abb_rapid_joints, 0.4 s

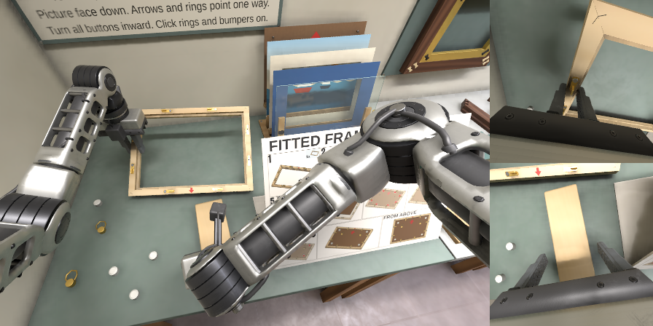R joints 76 -6 -121 114 -142 80 115, 268 79 46, 42 16 -89, 35 -93 0, 95. L joints 38 25 -9 73 27 -106 9, 520 350 83, 4 0 -100, 14 -99 1, 21. Torso joints 484. Base. Head 5 50. Camera 117 7 533, 64 6 -77, 9 -100 0
T_ROB_R: MoveAbsJ [76.2,-5.9,-121.0,114.3,-141.9,80.2,114.6], vmax, fine, tool0;
T_ROB_R: g_MoveTo 95.3;
T_ROB_L: MoveAbsJ [38.0,24.8,-8.8,72.7,26.6,-106.3,8.6], vmax, fine, tool0;
T_ROB_L: g_MoveTo 21.3;
Set_torso [484.5];
Set_base [0.0,0.0,0.0];
Set_head [5.0,49.9];

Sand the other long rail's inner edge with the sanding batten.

T_ROB_R: MoveAbsJ [78.3,-7.0,-120.6,119.2,-145.4,86.2,118.6], vmax, fine, tool0;
T_ROB_L: MoveAbsJ [40.6,23.2,-10.3,61.0,25.6,-99.7,5.6], vmax, fine, tool0;
T_ROB_L: g_MoveTo 0.0;
